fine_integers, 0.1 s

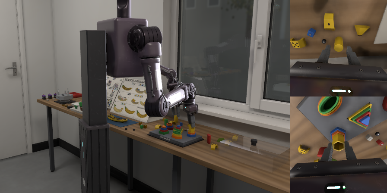R 444 -49 92, 16 -3 -99, 23 97 1, 31. L 552 293 59, 17 2 -98, -13 99 0, 43. Base. Camera -483 -1344 556, 43 88 -19, 90 -44 1
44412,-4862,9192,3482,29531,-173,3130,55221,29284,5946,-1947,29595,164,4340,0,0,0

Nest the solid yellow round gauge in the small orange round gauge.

44430,-4822,8407,3478,29533,-170,0,55263,29306,5307,-1948,29572,173,340,3,13,-4
